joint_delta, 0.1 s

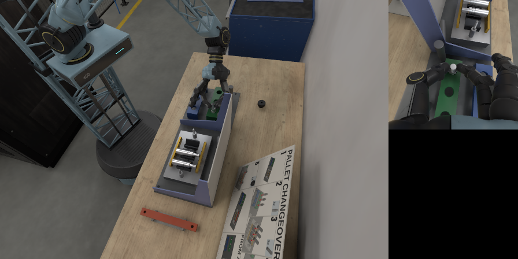R joints -17 50 23 105 -72 67 -120, 681 203 94, 31 -62 -72, -89 -46 1, 13, tips 0 -20 175, 30 94 176, 0 16 178, -30 95 176. Torso joints 558. Camera 1067 -304 849, -41 38 -83, 79 61 -11

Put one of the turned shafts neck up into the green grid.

R500492503503505503496511t500493500i500510495m500507500r500510495
